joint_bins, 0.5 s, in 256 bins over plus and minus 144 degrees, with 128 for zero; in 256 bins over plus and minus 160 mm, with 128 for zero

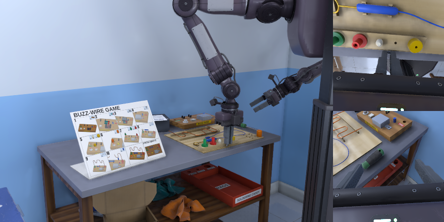R joints 64 11 -113 71 -6 14 60, 447 186 88, 1 84 -54, 100 -1 0, 110. L joints 39 96 -127 127 -2 -33 125, 70 350 30, 0 0 -100, 61 -79 0, 6. Torso joints 737. Base. Camera -1231 496 459, 97 8 -23, 8 -100 0

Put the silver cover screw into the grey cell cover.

128 128 128 128 128 128 128 255 128 133 135 132 119 129 132 0 129 128 128 128
